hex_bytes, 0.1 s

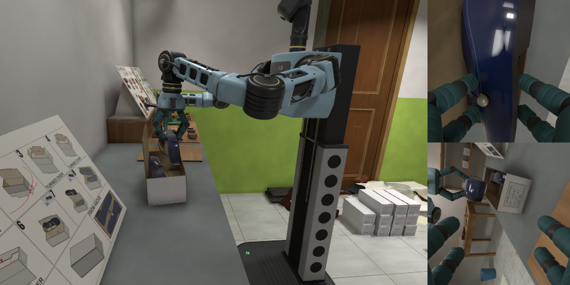R -214 213 1142, 20 31 -93, -28 93 25, 77, tips 18 -46 131, 19 47 131, -19 46 131, -19 -46 131. L -132 199 803, -4 100 -1, 96 4 27, 34, tips 19 25 131, 19 -26 131, -19 -25 131, -19 26 131. Base. Camera 381, 1 26 96, 100 -4 0

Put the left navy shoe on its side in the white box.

8008008008008008005168008008008008008008008008008008008007F584C8FD8557F6802D31800800800800800800800800800800800800800800800
